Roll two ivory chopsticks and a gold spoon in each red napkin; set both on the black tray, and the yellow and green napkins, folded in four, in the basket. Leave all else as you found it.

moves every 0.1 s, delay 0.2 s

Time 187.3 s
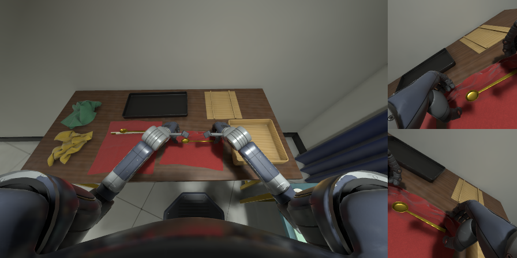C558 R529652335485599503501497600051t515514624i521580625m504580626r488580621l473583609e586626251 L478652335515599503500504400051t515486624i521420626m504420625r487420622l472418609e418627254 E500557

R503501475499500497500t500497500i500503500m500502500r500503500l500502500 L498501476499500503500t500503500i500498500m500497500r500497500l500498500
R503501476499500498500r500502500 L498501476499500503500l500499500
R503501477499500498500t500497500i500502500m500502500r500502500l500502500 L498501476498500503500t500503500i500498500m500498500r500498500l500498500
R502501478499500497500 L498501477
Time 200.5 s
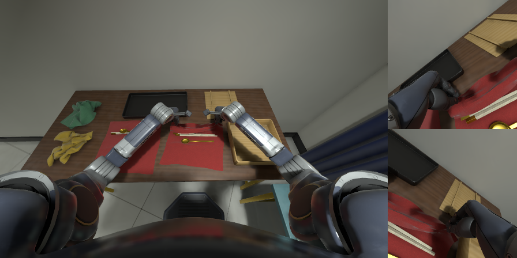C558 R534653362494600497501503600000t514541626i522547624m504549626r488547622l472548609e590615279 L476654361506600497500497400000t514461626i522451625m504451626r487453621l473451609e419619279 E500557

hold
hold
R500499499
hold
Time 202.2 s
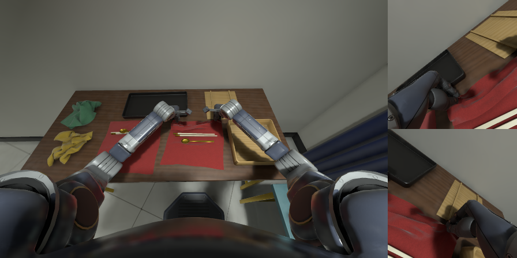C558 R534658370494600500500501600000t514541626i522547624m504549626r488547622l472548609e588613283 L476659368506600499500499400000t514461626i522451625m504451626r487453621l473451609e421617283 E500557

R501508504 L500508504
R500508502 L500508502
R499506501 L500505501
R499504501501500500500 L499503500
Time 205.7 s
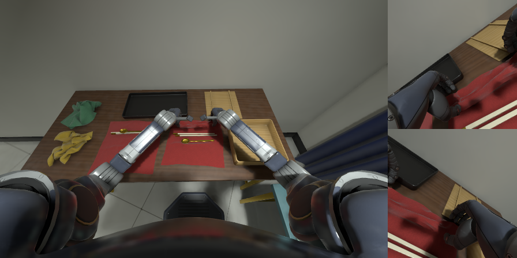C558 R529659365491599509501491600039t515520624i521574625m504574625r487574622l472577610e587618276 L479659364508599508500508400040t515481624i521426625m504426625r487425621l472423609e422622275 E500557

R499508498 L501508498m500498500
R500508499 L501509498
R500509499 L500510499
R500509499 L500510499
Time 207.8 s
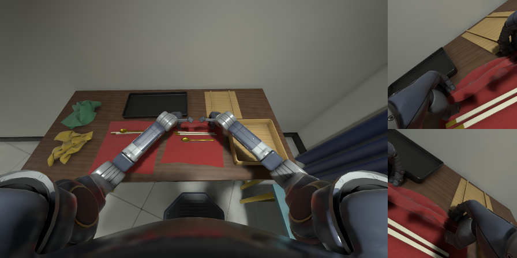C558 R528667365490599503500497600036t515525623i521573624m504576625r487570622l472572610e585619277 L480666364510599502500503400034t516475624i521428625m504425625r487430621l472428609e423622276 E500557

Rt500493501i500503501r500507500l500507500 Lt499507500i500496500r500493500l500493500
Rt499492500 Lt499507501m500498501
R500502498t499493500m499501500 Lt500507501
Rt499494500 Lm500498501
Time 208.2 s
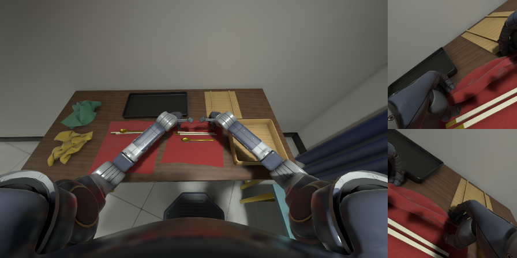C558 R528667365490599503500497600040t516521624i521576626m504576625r487576622l473578610e585619277 L480667364510599502500502400039t515479623i521424625m504425625r487425621l472422609e423622276 E500557

Lt500506501
Rt500497501
R501502498 L500503497t500505501m500498501
Rt500499501i500499500r500498500l500498499 Lt500502500m500499500r500502500l500502500
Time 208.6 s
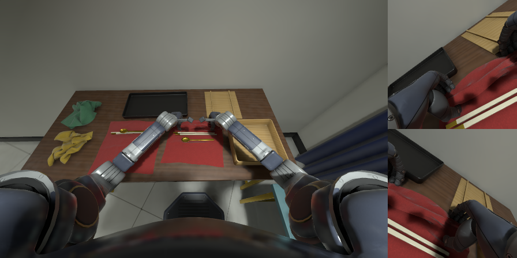C558 R528667364490599502500498600046t515516624i521576626m504577625r487577622l473579610e585619277 L480666364510599502500502400043t515482624i521424625m504424625r487423621l472421609e423622276 E500557

R500502497t500504500i500496499m500499500r500493500l500494500 Lt500495499i500502500m500501500r500506500l500506500
Rt500509499i500494499m501498500l500494500 Lt500490499i500504500m500503500
Rt500510498i500494499m501497499 Lt500489499i500504500m500503500
Rm500497500r500497500l500497500 L499503498499500500500i500504500m500504500r500502500l501502500
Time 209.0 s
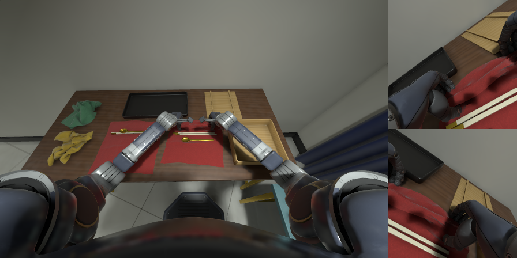C558 R528666364490599502500498600042t515519624i521574625m504576625r487573622l473575609e585619277 L480666364510599502500502400042t515481624i521425625m504423625r487427621l472425609e423622276 E500557

Rt500502500m500497500r500497500l500497500 L499503497m500504500r500503500l500503500e498498502
Rt500498501l500497500 Lt500499500m500504500r500503500l500503500
Rt500497501r500498500 Lt500502500m500504500r500503500l500503500
Ri500500501m500498501l500498500 L500502497
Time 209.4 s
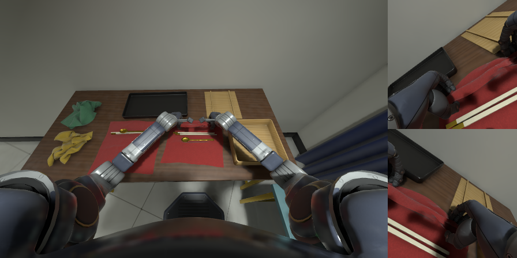C558 R528667364490599502500498600031t515526623i521569625m504574625r487568622l473570609e585620276 L480667363510599502499502400029t515472623i521429625m504426625r487431621l472429609e423622276 E500557

R500502497l500499500
Rt500496501i500502501m500499501r500503500l500503500 Lt500504501i500499500m500500501r500497500l500497500
R500502497t500496501i500504500m499500500r500506500l500506500 L500502497t500506501i500497500m500498501r500494500l500494500
Rt500496500m499500500r500506500l500507500 Lr500493500l500494500
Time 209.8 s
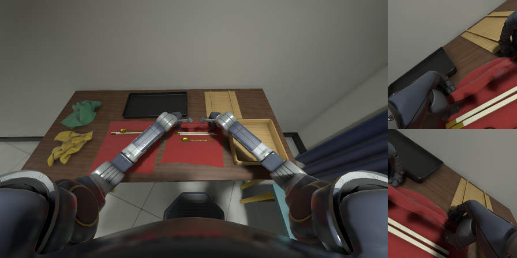C558 R528667364490599503500497600032t515525624i521569625m504573625r487567622l473569609e585620276 L480667363510599502499502400030t515474623i521430625m504428625r487433621l472431609e423622276 E500557

Rt499496500m500501500r500504500 Lt500505500l500496500
Rt499496500m501500500 Lt500504500
Rt499497500 Lt500504500m500498500
Rt499497501 Lt500503501m500498501
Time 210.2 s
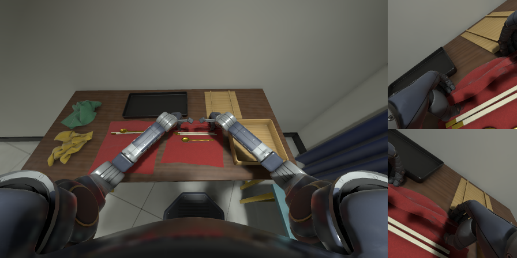C558 R528667364490599502500498600037t515522624i521573625m504574625r487574622l473576609e585620276 L480667363510599502499502400037t515479624i521427625m504427625r487426621l472424610e423622276 E500557

R500502498t500501500i500499500r500494500l500494500 Lt500499500m500500501r500506500l500505500
R500502497t500506499i500496499m500499500 L500503497t500494500i500503500m500501501
Rt501510498i500495499m500498499e502498503 Lt501490499i500505500m500502500
Rm500497500 Lm500503499l500502500
Ri500497500r500499500l500499500 Lt500494499i500503500m500504500r500502500l500503500
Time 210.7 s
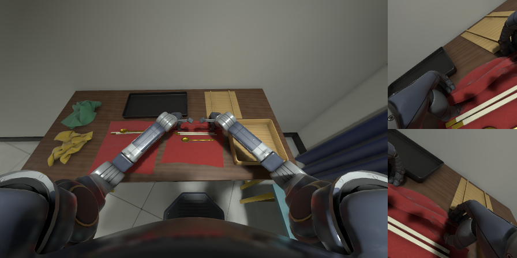C558 R528667363490599502500498600035t515523624i521572625m504574625r487569622l473572610e585620276 L480666363510599502500502400036t515478624i521427625m504427625r487430621l472428610e423622276 E500557

R500501498499500500500t500501500r500499500l500498500 Lt500498500r500503500l500504500
Rt500502500i500498500m500497500r500498500 L499502497t499500500l500502500
R500502497l499498500 Lt499503501i500499500r500499500l500499500
Rt499500501r500498500 Lt499506501i500498500m500500501r500496500l500495500
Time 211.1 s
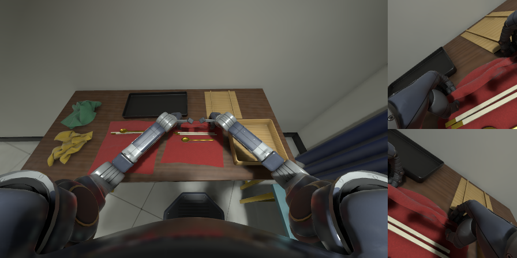C558 R528667363490599502500498600024t516531622i521567625m504572625r487567622l473570609e586619276 L480667363510599502499502400024t516470623i521432625m504430624r487433621l472432610e423622275 E500557

Rt499498501r500498500l500498500 L500502497t500506501i500498500r500495500
Rm500498500 Li500500501m500501501r500498500l500498500
R500502497l500498500 L500503497i500501500
Rt500498501r500499500 Li500501500
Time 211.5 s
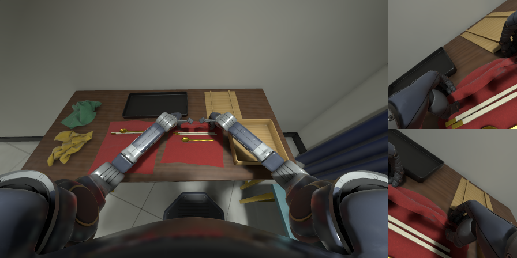C558 R528667363490599502500498600023t516531623i521566624m504571624r487565622l472568610e586619276 L480666362510599502499502400028t515474624i521431625m504430625r487430621l472428610e423623275 E500557

R500501497i500501501 L500503496m500502500
Rt500499500i500500501 Lm500501500r500503500l501503500
R500502497t500504499i500497500m500497500r500499500l500499500 Lt500496500i500502500r500506500l501506500
Ri500496499 L500503497t500491498i500505499m500502499
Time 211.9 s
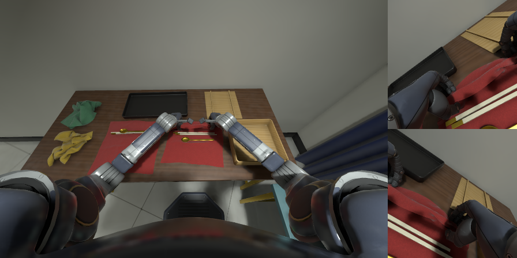C558 R528667363490599502500498600023t515530624i521566625m505570624r487564622l472566610e586619276 L480666362510599502499502400029t515475624i521431625m504430625r487430621l472428610e423623275 E500557

Rt500503499i500498499r500499500 Lt501490498i500505499
Rt500499501r500499500l500499500 Li500504499m500503500r500502500l500502500
Rt500497501i500501501
R500501497t500499501 L500502497t500498500i500502500r500502500l500502500
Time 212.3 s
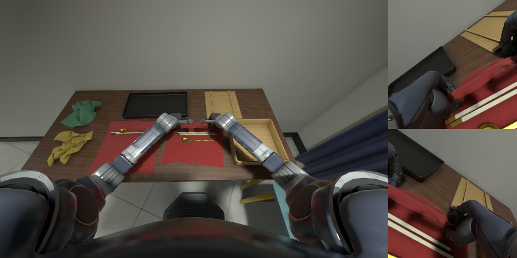C558 R528667362490599502500498600017t516534623i521563624m505568624r487563622l472565609e586619276 L480667362510599502499502400019t516468623i521436625m504432624r487436621l473434610e423623275 E500557

Rt500503499i500498499m500497500r500499500l500499500 Lt500498500m500502501
Ri500497499r500498500l500498500 L500502497i500502500r500502500l500502500
R500501497t500501500i500499500 L500502497t499500500m500502500r500502500l500502500
Lt500499500m500502500r500502500
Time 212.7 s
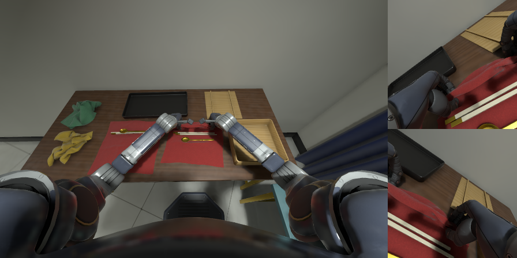C558 R528667362490599502500498600017t516533623i521564625m505566624r488562622l473564609e586620275 L480667361510599502499502400013t516464622i521438624m504434624r487438621l473436610e423623274 E500557

Rt500503500i500498500m500499501 L500502497i500501500l500502500
R500501498t500504499i500497499m500498500 Lr500501500
R500501497r500499500l500499500 L499502497t500501500r500501500
Rt500502499m500498500r500498500l500498500 Lt499500500m500501501r500501500
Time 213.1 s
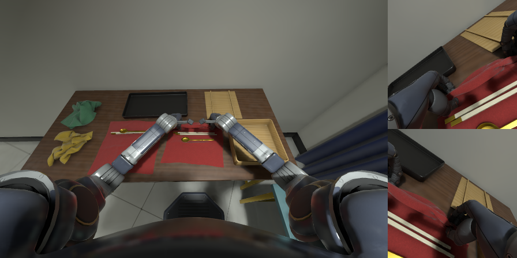C558 R528667362490599502500498600014t516535623i521562625m505565624r488560622l473562609e586620275 L480667361510599502499502400010t516463622i521440624m504436624r487440621l473438610e423623274 E500557

Rt500502499i500498500 L500502497t500498500i500502500m500502501
R500501498 Lt500497500
L500502497t500497499r500501500l500501500
R500501497t500501500m499499500 Lt500499500m500501501r500502500l500502500
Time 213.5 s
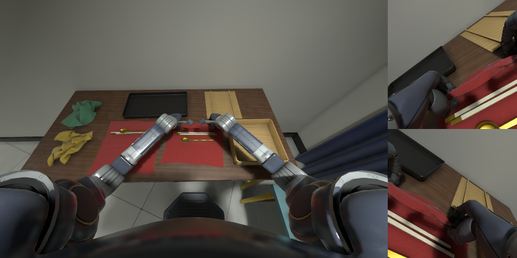C558 R528667361490599502500498600008t516539622i521559624m505563624r488559622l473561609e586620275 L480667361510599502499502400009t516463622i521441624m504437624r487441621l473439610e423623274 E500557

Lt500502501
Rt500500501 Lt500504501i500499500
Rt500498501i500501500m500499501r500499500 Lr500501500l500501500
Rt500497501l500499500 Lt500502501i500499501
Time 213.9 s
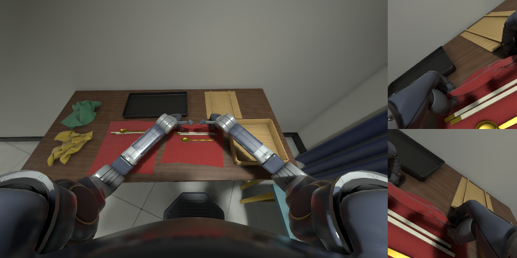C558 R528667361490599502500498600006t516540622i521558624m504562624r488558622l473560609e586620274 L480667360510599502499502400006t516461623i521442624m504439624r487443621l473441610e423623273 E500557

Rt500497501i500501501r500499500 Lt500502501
Rt500497501i500501501m500500501
Rt499497501 Lr500501500l500501500
Rr500499500l500499500
R500500499t500498500i500501500r500501500l500501500 L500500498t499502501i500499500m500499501r500499500l500499500
R500498498t500496501i500504501m500502501r500505500l500505500 L500498498t499505501i500496500m500497501r500494500l500494500
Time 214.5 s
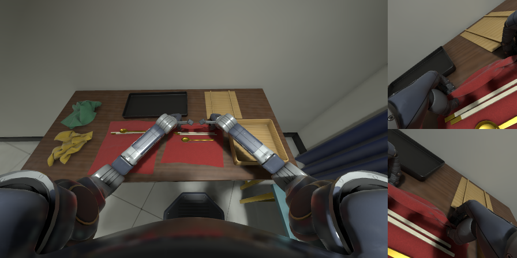C558 R528667361490599502500498600011t515535624i521560625m504562624r488557622l473559609e586620274 L480667361510599502499502400009t516464624i521441625m504439624r487444621l472442610e423623273 E500557

R500494498t500494501i500505501m500503501r500508500l500507500 L499495498t500506500i500495500r500491500l500493500
R500491498t500494500i500505500m500504500r500508500l500507500 L499492498m500497500l500493500
R500488498t500496500 L499489498t500504500i500497500m500497500r500495500l500494500
R500487498t500497500i500502500m500502500r500503500l500503500 L500486498t500503500i500497500m500497500r500496500l500495500
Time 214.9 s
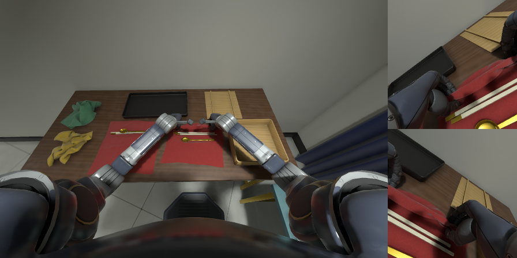C558 R528665360490599501500499600019t515530624i521564626m504564625r488563622l473565609e586620274 L480665360510599501499501400018t515470624i521437625m504436625r487437621l472436610e423623273 E500557

R500485498 L500485497
R500485498i500501500m500501500r500501500l500502500 L501485497t500502500i500498500
R500487498 L500487498
R500491498 L500490499e496495506
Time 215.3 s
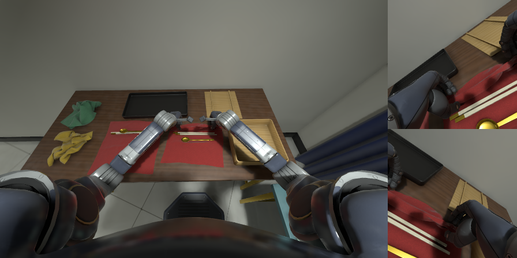C558 R528660360490599502500499600025t515527624i521566626m504566625r488567622l473569609e587619275 L480660359510599501500502400024t515473624i521434625m504433625r487433621l472431610e422623274 E500557

R500495498
hold
hold
hold
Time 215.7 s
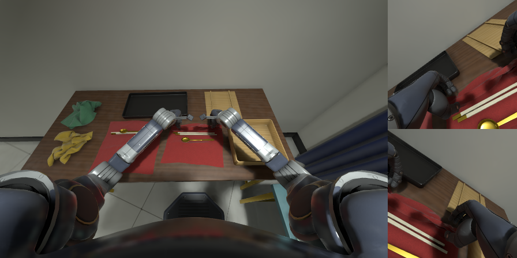C558 R528656359490599501500499600026t515527624i521567625m504567625r487568622l473570609e587619275 L480657359510599501500501400026t515474624i521433625m504433625r487432621l472430610e421622275 E500557

R500499495t500499500i500501500m500501500r500501500 L499499494m500499500r500499500l500499500
R499498489t500497500i500502500m500502500r500502500l499502500 L498498489t500502500i500498500m500497500r500498500l500498500
R499497482i500502500e502504490 L497496482
R500496476t500497500i500503500m500503500r500503500l500503500e503506485 L496496476t500503500i500497500m500497500r500497500l500497500
R500496471e501508479 L496496472
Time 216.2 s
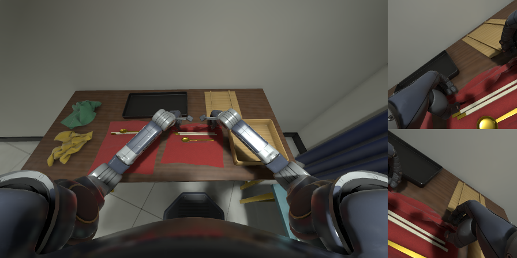C558 R528656357490599501500499600028t515526624i521568625m504568625r487569622l473570609e587619274 L480656357510599501499502400027t515474624i521432625m504432625r487431621l472430610e421623273 E500557

R500496469t500497500i500503500m500503500r500503500l500503500 L495496470t500503500i500497500m500497500r500497500l500497500
R500497470 L495497471
R500498472t500497500i500503500m500503500r500502500l500503500 L496498473t500503500i500498500m500498500r500498500l500497500e507507472
R500499474m500502500 L496499476
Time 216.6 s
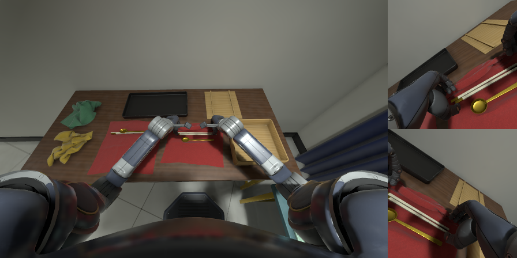C558 R528654346489599502500498600034t515523624i521571625m504571625r487572622l473574609e588623264 L478654346510599502500502400034t515477624i521429625m504429625r487428621l472426610e422627261 E500557

R500501475499500499500t500498500i500502500m500502500r500502500l500502500 L496501479499500501500t500503500i500498500m500498500r500498500l500498500
R500502475r500502500 L497502479i500498500
R499502474t500497500i500502500m500502500r500503500l500502500 L497502478500500501500t500502500i500497500m500497500r500497500l500498500
R500503473500500499500 L497503477500500501500m500498500
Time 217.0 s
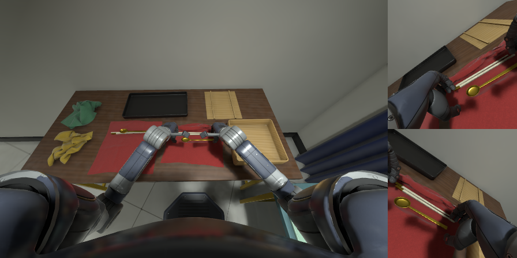C558 R528654335490599502500498600040t515520624i521574625m504574625r487574622l473577609e587625254 L476654336510599501500502400039t515480624i521427625m504426625r487426621l472424610e425630250 E500557

R500503473t501497500i500502500m500503500r500502500l500503500 L498504477t501502500i500498500m500498500r500497500l500497500
R500504474500500499500i500502500m500502500 L498504478500500501500
R500504476t500498500i500502500m500502500r500502500l500502500 L498504480t500503500i500498500m500498500
R500504478499500498500 L498504481499500501500l500499499
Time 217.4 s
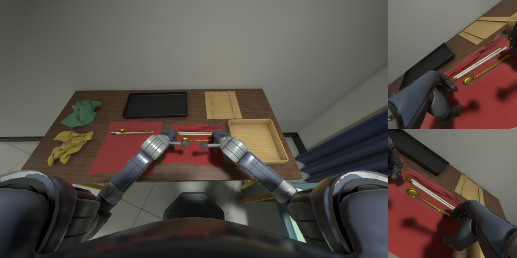C558 R528655324491600502501498600045t515517624i521576625m504576625r487577622l473579610e593623248 L475656326509600502500502400044t515482624i521424625m504423625r487423621l472421610e417627245 E500557

R499503479i500502500m500501500r500502500l500501500 L498503482499500501500i500498500r500499500l500498500e484491501
R499503482t500499500i500501500 L498503485i500499500m500499500e484490504
R500503485500500499500i500501500m500501500 L499503488500501501500t500501500r500499500e487491504
R500502489e507494503 L499502492e492494503
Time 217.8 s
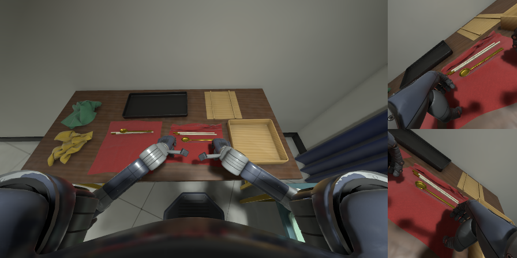C558 R527657314493600501500499600048t515515624i521578625m504578625r487579622l473581610e598619246 L474657318507600501500501400048t515485624i521422625m504422625r487422621l472419609e408622244 E500557

R500501493e506494506 L499501495500500501500
Re503497505 L500500497
hold
hold
